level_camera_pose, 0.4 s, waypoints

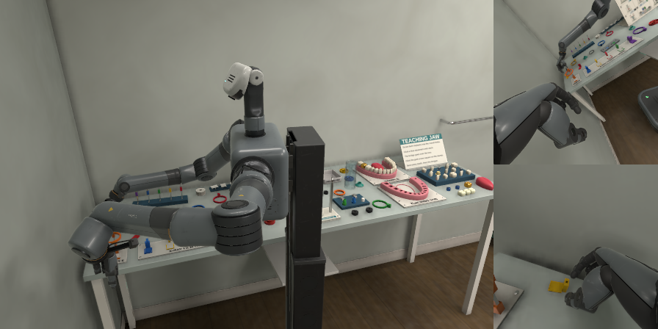R -664 845 1322, -1 94 -34, -99 -6 -13, 16, tips 17 24 123, 25 69 125, 6 44 75, -13 40 66. L -392 648 769, 1 100 0, 39 -1 -92, 16, tips 17 -23 124, 25 -68 124, 6 -43 75, -13 -40 67. Base. Camera 1754, -2 40 92, 100 4 0
R334711580499594466401494487016t500500500i500500500m500500500r500500500 L402662442501600500539499408016t500500500i500500500m500500500r500500500 B500500500

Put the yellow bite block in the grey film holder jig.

R333713581498594466401493487016m500500499 Lt500501500m500500499r500500499
